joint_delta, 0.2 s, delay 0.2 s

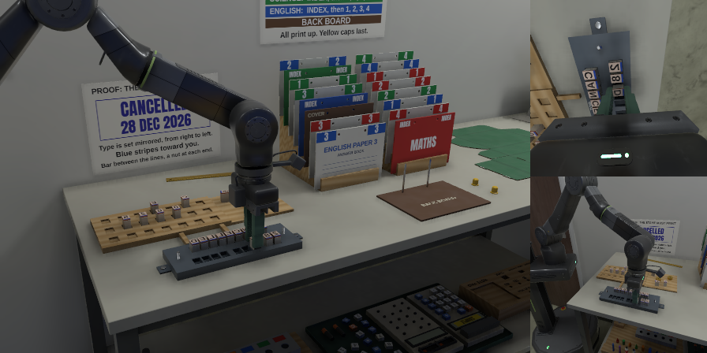R joints 36 59 59 0 62 -13, 535 -433 885, 0 0 -100, -40 -92 0, 19. Torso joints 481. Base. Camera -112 -1001 1343, 72 60 -36, 64 -77 0

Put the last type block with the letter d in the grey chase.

R500500499500502500512
